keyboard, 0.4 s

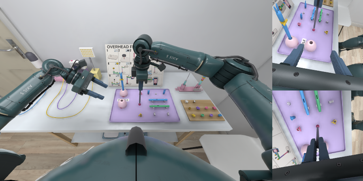R 24 330 346, -1 100 0, -1 0 -100, 7. L -167 333 319, 76 65 1, 0 1 -100, 70. Base. Head 0 46. Camera 491, 0 72 70, 100 0 0

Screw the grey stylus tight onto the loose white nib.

R> e1 z11
